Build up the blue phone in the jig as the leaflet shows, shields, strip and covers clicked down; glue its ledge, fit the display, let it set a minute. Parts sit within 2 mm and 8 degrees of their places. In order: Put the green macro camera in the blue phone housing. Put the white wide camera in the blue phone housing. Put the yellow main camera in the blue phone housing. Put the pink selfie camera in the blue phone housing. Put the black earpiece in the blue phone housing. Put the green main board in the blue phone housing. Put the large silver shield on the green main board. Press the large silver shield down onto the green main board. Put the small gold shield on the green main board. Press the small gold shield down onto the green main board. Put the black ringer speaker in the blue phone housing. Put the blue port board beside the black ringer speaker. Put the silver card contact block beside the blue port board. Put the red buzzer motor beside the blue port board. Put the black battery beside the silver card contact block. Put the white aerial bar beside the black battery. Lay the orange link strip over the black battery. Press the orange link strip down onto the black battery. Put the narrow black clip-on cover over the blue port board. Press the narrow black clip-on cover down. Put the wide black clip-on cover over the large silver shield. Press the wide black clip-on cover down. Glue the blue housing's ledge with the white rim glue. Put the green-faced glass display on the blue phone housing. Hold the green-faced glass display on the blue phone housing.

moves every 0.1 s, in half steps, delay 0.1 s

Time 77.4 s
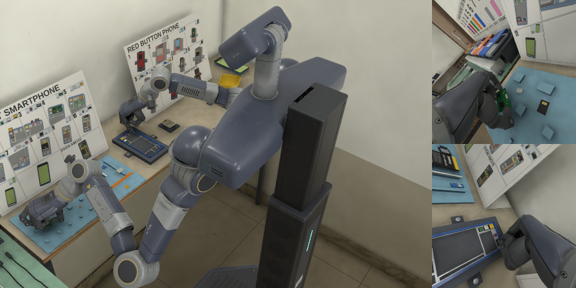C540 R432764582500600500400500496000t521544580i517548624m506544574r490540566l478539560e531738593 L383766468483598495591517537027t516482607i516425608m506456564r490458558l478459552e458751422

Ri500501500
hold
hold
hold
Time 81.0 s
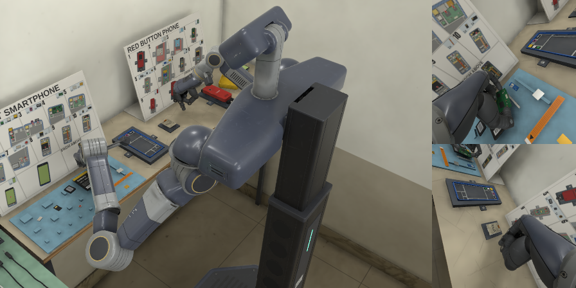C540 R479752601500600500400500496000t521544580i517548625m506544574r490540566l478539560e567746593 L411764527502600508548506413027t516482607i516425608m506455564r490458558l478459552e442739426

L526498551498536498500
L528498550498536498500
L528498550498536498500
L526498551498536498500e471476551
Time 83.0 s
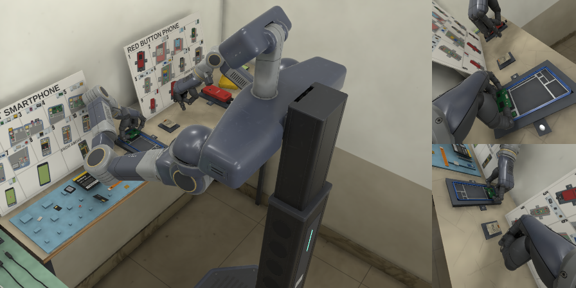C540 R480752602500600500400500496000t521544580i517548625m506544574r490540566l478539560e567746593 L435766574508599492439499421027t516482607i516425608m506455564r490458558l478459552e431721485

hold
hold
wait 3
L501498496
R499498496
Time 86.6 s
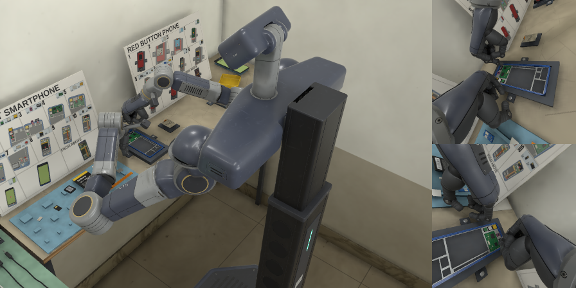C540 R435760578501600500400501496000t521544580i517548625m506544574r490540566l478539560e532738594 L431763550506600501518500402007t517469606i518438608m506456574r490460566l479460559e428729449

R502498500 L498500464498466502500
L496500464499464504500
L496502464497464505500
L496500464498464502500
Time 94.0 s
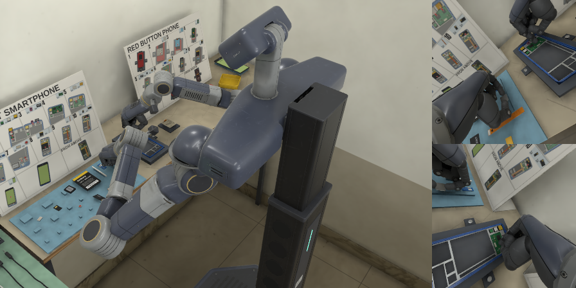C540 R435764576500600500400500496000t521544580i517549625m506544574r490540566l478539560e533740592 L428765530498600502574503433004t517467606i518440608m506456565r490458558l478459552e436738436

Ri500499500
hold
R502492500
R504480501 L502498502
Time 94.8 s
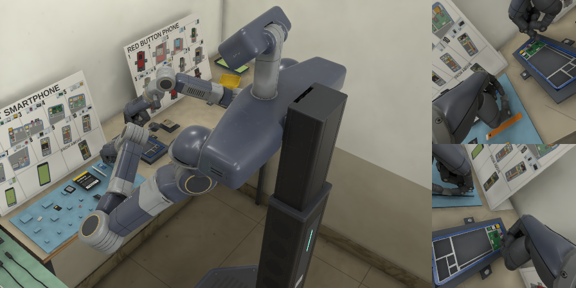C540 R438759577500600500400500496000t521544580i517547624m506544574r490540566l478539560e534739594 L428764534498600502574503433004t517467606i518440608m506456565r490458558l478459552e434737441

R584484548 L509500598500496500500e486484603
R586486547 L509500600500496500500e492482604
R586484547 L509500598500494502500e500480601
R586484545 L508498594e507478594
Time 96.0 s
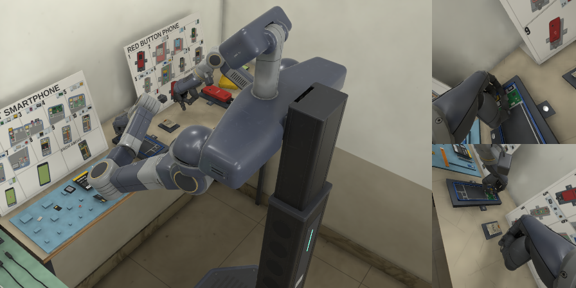C540 R480752601500600500400500496000t521544580i517547624m506544574r490540566l478539560e567746593 L431767573497600502578503438004t517467606i518440608m506456565r490458558l478459552e433730480

hold
R502498498
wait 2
R500498498
hold
L499498496
hold
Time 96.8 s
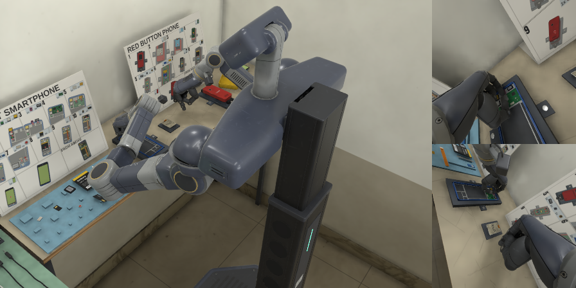C540 R480752601500600500400500496000t521544580i517547624m506544574r490540566l478539560e567746593 L431767573497600502578503438004t517467606i518440608m506456565r490458558l478459552e433730480

hold
hold
L500502500
L500506500
hold
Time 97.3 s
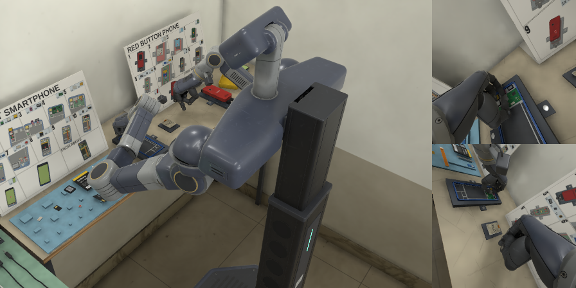C540 R480752601500600500400500496000t521544580i517547624m506544574r490540566l478539560e567746593 L431767573497600502578503438004t517467606i518440608m506456565r490458558l478459552e433730480

Lt500497498i500503499
Lt500499500i500501500
Lt500501500i500499500
Lt500503501i500498500
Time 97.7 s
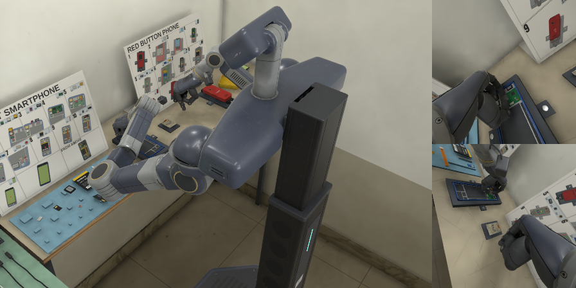C540 R480752601500600500400500496000t521544580i517547624m506544574r490540566l478539560e567746593 L431768573497600502578503438004t517467606i518440608m506456565r490458558l478459552e433730480

Lt500504501i500497499
Lt500502500i499497500m500501504r500500502l500501502
Lm500500506r500500504l501502503
Li500499500m500500506r500501503l501501505
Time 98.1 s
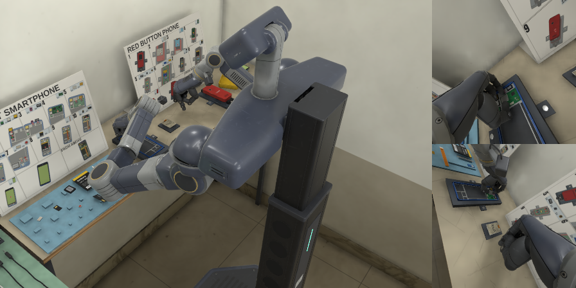C540 R480752601500600500400500496000t521544580i517547624m506544574r490540566l478539560e567746593 L431768573497600502578503438008t517470607i518437607m506456565r490458558l478459553e433730480

Lt500501500i500498500m500500505
L500490498m500500504r500500502l500500503
R497500494 L501480494t500497500i500503500r500501505l500500503
R480502487 L504478471t500497499i500503499m500500501r500501504l500500502
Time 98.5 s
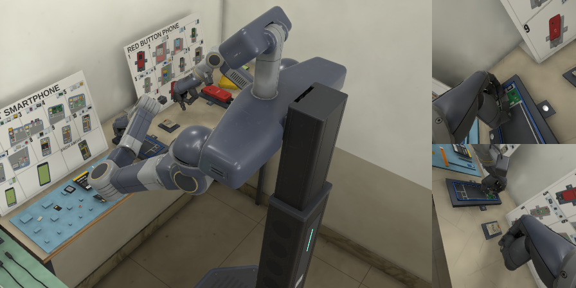C540 R480752601500600500400500496000t521544580i517547624m506544574r490540566l478539560e567746593 L431767573497600502579503438010t517471607i518435608m507457573r490459562l479460557e433730480

R460504476e475490510 L506484444500502500500t500497500i500503500m500500501r500501503l500500501
R438506465 L505492416t500499499i500501499
R423510457 L506498396500502500500t501497499i501503499m500500497r500499498l500500498e492520410
R414512453 L509500387500502500500t500501500i500501500m499500500r500499500l501500500e499522399
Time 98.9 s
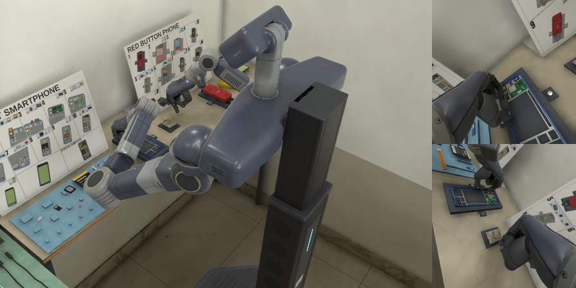C540 R471753597500600500400500496000t521544580i517547624m506544574r490540566l478539560e561744595 L432764562497600502578504437005t517468606i518438607m507457574r490460566l479461559e432732471

R412512453 L511500387500502500500t500499500i500503500m500500499r500500499l500500499e510524395
R414512453 L511498387500504500500t500501500i500500501m500500502r500500501l500500501e520520392
R416512452 L511500387t500500501i500499501r500500501e527516389
R416510454 L511502387e537510385
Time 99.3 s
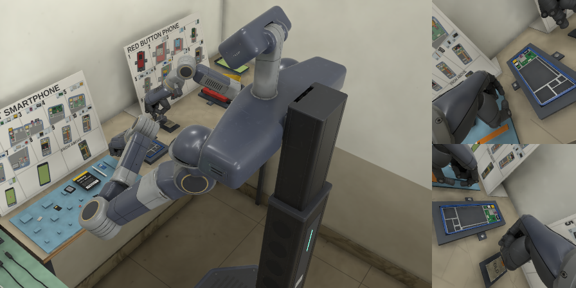C540 R450757586501600500400501496000t521544580i517547624m506544574r490540566l478539560e542740596 L434764535496600503576505436003t518467606i518440607m506457573r490460565l478461559e435738441

R419510458 L509502391498502498500
R434508466 L509506412
R456506476 L507510438498502500500
R480504489 L505506469
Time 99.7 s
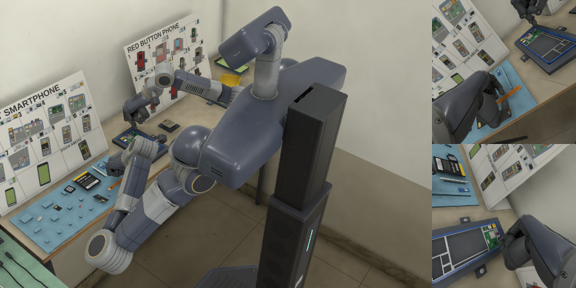C540 R434759578501600500400501496000t521544580i517547624m506544574r490540566l478539560e530737594 L435765514497600503576504435005t517467607i518439608m506457574r490460566l478461559e445739420

hold
L502500500
R502498502
R502500498 L502500500
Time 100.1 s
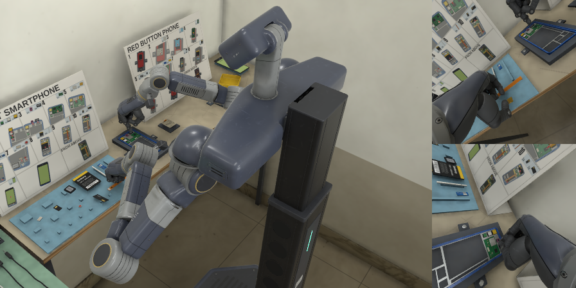C540 R432759577500600500400500496000t521544580i517547624m506544574r490540566l478539560e529737593 L436765512497600503575504434005t517467607i518439608m506457574r490460566l478461559e446738418

R502506490 L504508501
R503514481 L507516503500498500500
R504516485 L505518503
R503514493 L504516501
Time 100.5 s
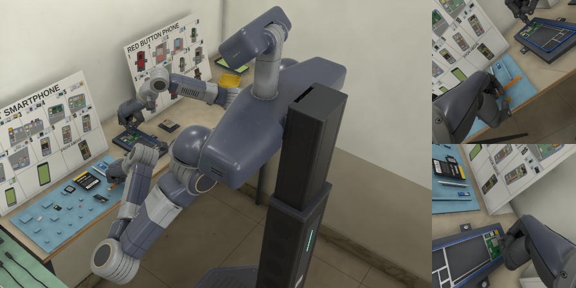C540 R432761575500600500400500496000t521544580i517547624m506544574r490540566l478539560e529738592 L436767512497600502576504435005t517467607i518439608m506457574r490460566l478461559e447739419

R502508500 L502514502
R502506502 L502510500
hold
hold
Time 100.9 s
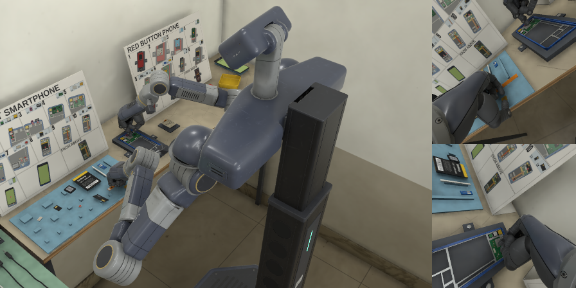C540 R432763574500600500400500496000t521544580i517547624m506544574r490540566l478539560e530739592 L436771513497600502576504435004t517467607i518439608m506457574r490460566l478461559e448740418

L502500500t500496500i500505500
hold
Lt500496500i501505500
Lt500501499i500501499
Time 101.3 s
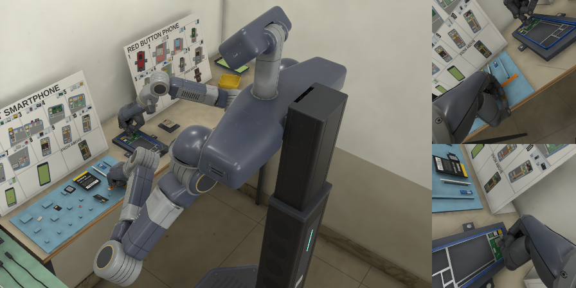C540 R432764574500600500400500496000t521544580i517547624m506544574r490540566l478539560e530739592 L436771513497600502576504435001t517465607i518441609m506457574r490460566l478461559e448740418

Ri500502500 Lt500499498i500503498m500500499r500500499l501500499
Lt500498497i500504497m500500497r500500497l501500497
Lt501497498i501504498
L502494500m500500497r500500497
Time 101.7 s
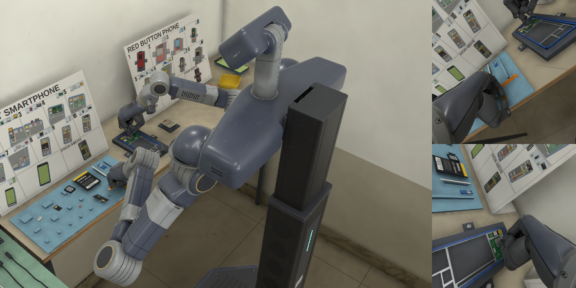C540 R432764574500600500400500496000t521544580i518546624m506544574r490540566l478539560e530739592 L436771513497600502576504435002t517466606i518442608m506457572r490460564l479461558e448740418

R502500498i500502501 L502488500m500500497r500500497l500500498
R502504498 L502482500t500496499m500500497l500500498
R502510500 L502480500m500500497r500500497l500500498
R504516499i499502501 L502486500m500500497r500500497l500499498
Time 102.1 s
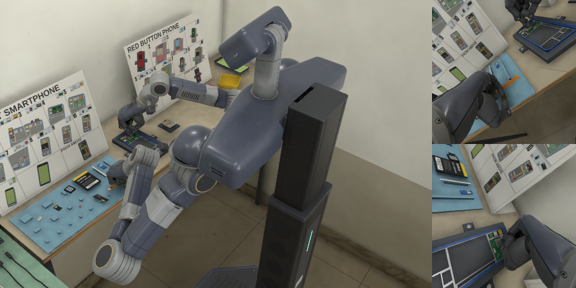C540 R432764574500600500400500496000t521544580i518546624m506544574r490540566l478539560e530739592 L436768513497600502576504435002t518466606i519442608m507457569r491460561l479460555e448740419

R504520499
R504520499i499503501 Lm500499497r499499498l500499498
hold
R506510499
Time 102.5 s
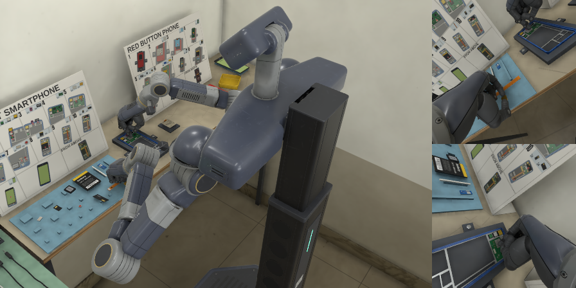C540 R432764574498600500400498496000t521544580i518545624m506544574r490540566l478539560e530740591 L437767513497600502576504435002t518466607i519442608m507456565r490459558l479459553e447740420

R506502499i499505502 Lr500498499
R504500499
Ri499504501
Ri499504501
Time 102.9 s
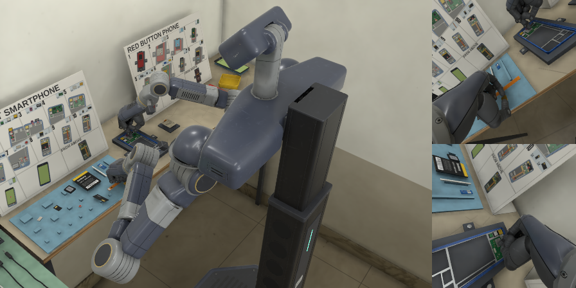C540 R432764574500600500400500496000t521544580i517547624m506544574r490540566l478539560e530739591 L436767513497600502576504435002t518466607i519442608m507456564r490457557l478459552e447740420

Ri499504501
Ri499505502
hold
L502500500
R502502500i499503501 L502500502
Ri499505501
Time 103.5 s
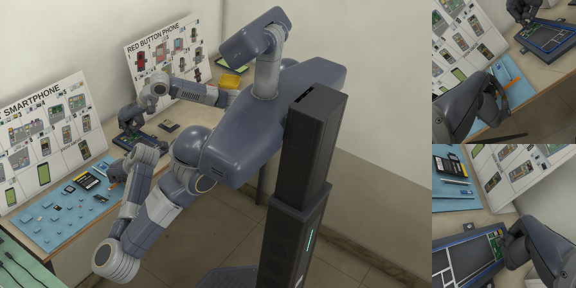C540 R432764574500600500400500496000t521544580i517549625m506544574r490540566l478539560e530739591 L437767513497600502576504435002t518466607i519442608m507456564r490457557l478459552e447740419

Ri499504501
Ri499503501
Ri499504501
R502496500e499492506 L502494510
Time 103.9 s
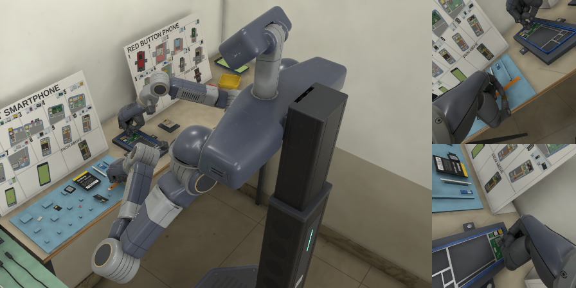C540 R432764574500600500400500496000t521544580i517548625m506544574r490540566l478539560e530739591 L437767513497600502576504435002t518466607i519442608m507456564r490457557l478459552e447740420

R502484500i499503501 L501484530
R511474506i500502500 L501482557500498500500e455498574
R529472516i500499500 L500488581e451496601
R551476529 L501494595498496502500e455496614
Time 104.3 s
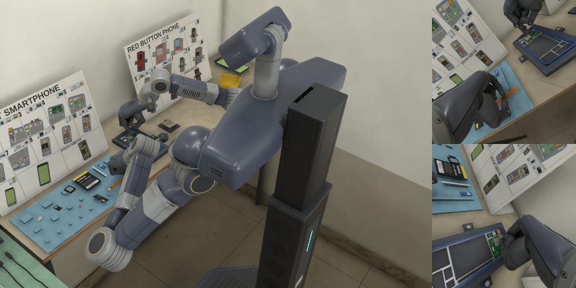C540 R434760575500600500400500496000t521544580i517550625m506544574r490540566l478539560e530738593 L436764522497600502577504436002t518466607i519442608m507456564r490457557l478459552e441740428

R573480541 L501498601e465490617
R586484547 L501498601498498502500e475484611
R591486549i500499500 L501498601500498502500e484480606
R591486549 L499500599500496502500
